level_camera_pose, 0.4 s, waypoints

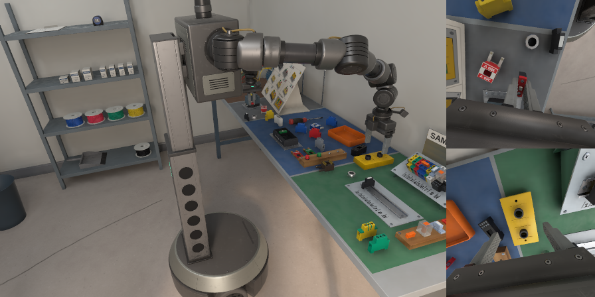R 572 617 1064, 0 100 0, 26 0 -97, 88. L 123 631 1691, 0 100 0, -99 0 -15, 13. Base. Camera 698, -4 48 88, 100 8 0
R643654516500600500526500403088 L531658673500600500401500485013 B500500500

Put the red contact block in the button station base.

L536646656500600500400500509000
